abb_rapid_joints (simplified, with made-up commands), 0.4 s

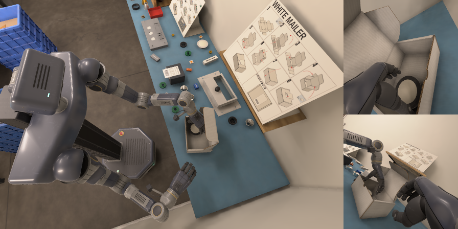R joints 41 23 -12 93 84 -84 -63, 516 -213 953, 44 56 -70, 43 55 71, 31, tips 15 24 124, 21 70 125, 4 70 125, -13 71 121, -28 73 109. L joints -4 42 -10 74 25 -82 -26, 594 36 858, 0 0 -100, -72 70 0, 95, tips 15 8 124, 21 -102 125, 4 -103 125, -13 -102 122, -27 -99 105. Torso joints 534. Base. Camera 459 -272 1824, -1 38 -93, 100 -3 -2
T_ROB_R: MoveAbsJ [41.4,23.2,-12.2,93.2,83.9,-84.0,-63.2], v10, fine, tool0;
T_ROB_R: g_MoveTo 31.3;
T_ROB_R: Set_thumb [14.8,23.7,124.1];
T_ROB_R: Set_index [20.7,70.0,125.2];
T_ROB_R: Set_middle [4.4,70.0,124.9];
T_ROB_R: Set_ring [-12.8,70.8,121.2];
T_ROB_R: Set_little [-27.8,72.6,109.0];
T_ROB_L: MoveAbsJ [-4.4,42.4,-10.4,73.7,24.6,-82.0,-26.0], v10, fine, tool0;
T_ROB_L: g_MoveTo 95.3;
T_ROB_L: Set_thumb [15.3,7.9,124.2];
T_ROB_L: Set_index [20.7,-102.0,125.2];
T_ROB_L: Set_middle [3.8,-102.9,125.1];
T_ROB_L: Set_ring [-12.7,-102.4,121.6];
T_ROB_L: Set_little [-27.3,-99.1,105.0];
Set_torso [533.8];
Set_base [0.0,0.0,0.0];

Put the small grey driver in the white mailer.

T_ROB_R: MoveAbsJ [41.4,23.2,-12.2,93.3,83.9,-84.0,-63.1], v10, fine, tool0;
T_ROB_R: g_MoveTo 31.5;
T_ROB_R: Set_thumb [15.4,23.1,124.4];
T_ROB_R: Set_ring [-12.8,70.7,121.2];
T_ROB_R: Set_little [-27.7,73.1,108.9];
T_ROB_L: MoveAbsJ [-3.8,41.4,-10.1,90.9,16.6,-93.7,-11.4], v200, fine, tool0;
T_ROB_L: g_MoveTo 86.9;
T_ROB_L: Set_thumb [15.3,5.3,124.3];
T_ROB_L: Set_index [20.8,-96.9,126.0];
T_ROB_L: Set_middle [3.8,-98.3,125.1];
T_ROB_L: Set_ring [-12.7,-96.3,121.6];
T_ROB_L: Set_little [-27.4,-96.7,106.3];
Set_base [0.0,-0.1,0.0];
